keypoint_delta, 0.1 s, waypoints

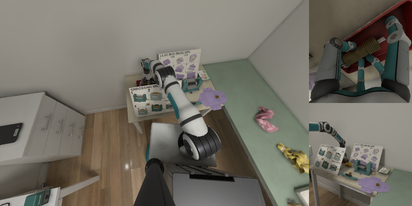R -69 894 686, 2 100 -5, -25 5 97, 35, tips 0 -31 145, 89 -29 145, 12 21 144, -11 19 143, -89 -29 145. Base. Camera 921, 0 90 44, 100 0 0

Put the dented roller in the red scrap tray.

R500485500501500496499500504t500500500i500500501m500500500r498502501l500500500 B500499500
